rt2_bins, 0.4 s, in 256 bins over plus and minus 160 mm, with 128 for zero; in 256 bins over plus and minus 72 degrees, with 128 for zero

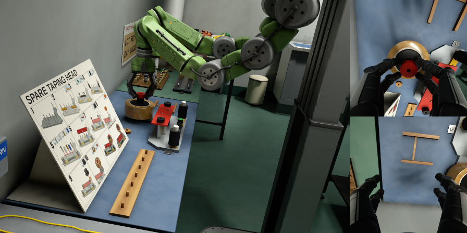R 554 -197 130, 0 0 -100, -13 99 0, 116, tips 19 -67 147, 18 66 147, -18 66 147, -18 -66 147. L 554 12 106, -1 0 -100, -98 -21 1, 31, tips 18 23 147, 18 -24 147, -18 -24 146, -18 23 146. Base. Camera 321 1301 525, 6 -93 -35, -99 -12 13

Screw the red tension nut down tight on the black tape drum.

0 128 128 128 128 128 128 20 128 128 128 128 128 128 128 128 128 128 128 128 128 128 128 128 128 161 192 128 128 128 128 128 128 128 128 128 128 128 128 128 128 128
